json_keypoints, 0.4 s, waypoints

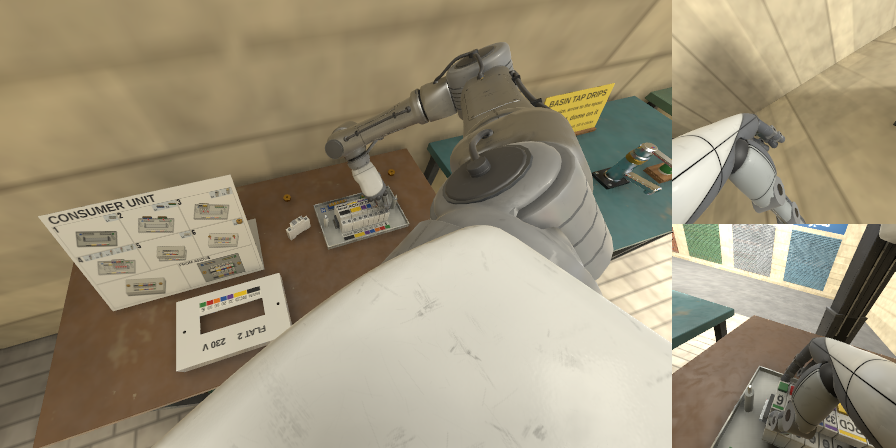R 369 -508 74, -18 -33 -93, -89 46 1, 28, tips 13 19 134, 17 78 135, 7 49 68, -11 47 60. L 379 538 671, 84 -53 7, -54 -84 7, 104, tips 9 10 133, 25 -112 135, 6 -113 135, -11 -113 131. Base. Head -43 58. Camera 101 -47 758, 38 -36 -85, -69 -73 0
{"right": {"points": [391.0, -468.4, 185.5, 390.0, -518.7, 74.0, 347.7, -496.9, 74.7], "thumb": [13.5, 19.4, 133.6], "index": [16.9, 78.0, 135.5], "middle": [6.9, 48.5, 67.8], "ring": [-10.7, 47.0, 60.5]}, "left": {"points": [277.5, 601.8, 662.2, 345.7, 486.0, 675.2, 411.9, 590.0, 666.4], "thumb": [8.8, 9.9, 133.1], "index": [24.9, -112.5, 134.8], "middle": [6.5, -112.5, 135.3], "ring": [-11.4, -113.2, 131.3]}, "base": [0.0, 0.0, 0.000], "head": [-0.756, 1.018]}

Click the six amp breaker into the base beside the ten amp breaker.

{"right": {"points": [391.9, -466.1, 195.2, 396.3, -519.3, 83.5, 342.7, -491.3, 84.5], "thumb": [11.9, 10.4, 133.4], "index": [16.8, 89.7, 135.5], "middle": [6.9, 47.0, 74.9], "ring": [-10.7, 45.0, 65.5]}, "left": {"points": [277.4, 601.8, 661.9, 345.6, 486.0, 675.0, 411.8, 590.1, 666.4]}}
